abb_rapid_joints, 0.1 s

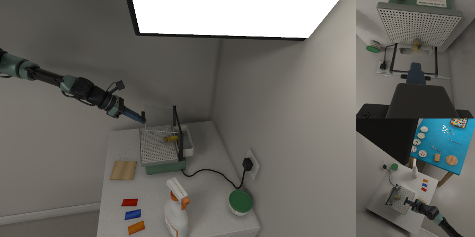R joints -58 65 120 115 -24 -35 139, 482 -173 247, 53 -53 -67, 71 71 0, 0. Torso joints 885. Camera 54 -644 777, 63 44 -64, 58 -81 1
MoveAbsJ [-58.3,64.7,119.6,114.8,-23.7,-34.7,139.1], vmax, fine, tool0;
g_MoveTo 0.0;
Set_torso [885.1];

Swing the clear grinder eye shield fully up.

MoveAbsJ [-55.5,68.5,114.6,117.9,-29.3,-38.9,138.7], vmax, fine, tool0;
g_MoveTo 0.3;
